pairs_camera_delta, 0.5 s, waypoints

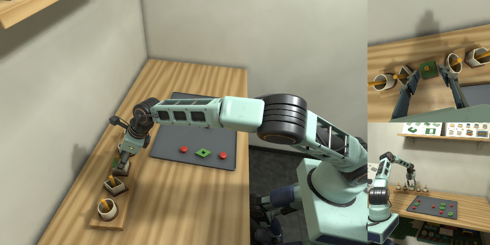R -229 136 815, -45 60 66, 8 -71 70, 61. Base. Camera 1606, 1 -70 -71

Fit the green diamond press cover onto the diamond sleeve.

position x=+188 y=-32 z=+33 rotation rx=-0.1 ry=-13.7 rz=-14.0 | base forward=+0 left=+0 turn_left=+0.0
